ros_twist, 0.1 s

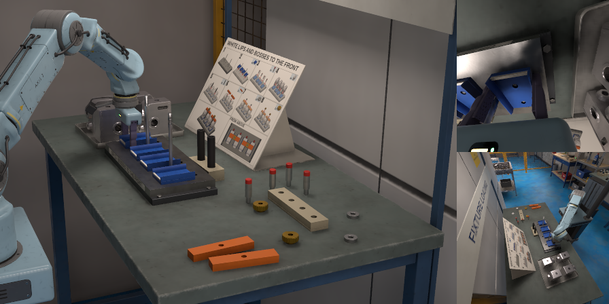R 506 453 50, -3 -1 -100, -1 100 -1, 58. Base. Camera -53 -1456 707, 39 86 -33, 91 -41 0

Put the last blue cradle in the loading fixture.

twist: {linear: {x: 0.000, y: 0.000, z: 0.000}, angular: {x: 0.00, y: 0.00, z: 0.00}}
gripper: {position: 0.049}
cmd_vel: {linear: {x: 0.000, y: 0.000}, angular: {z: 0.00}}
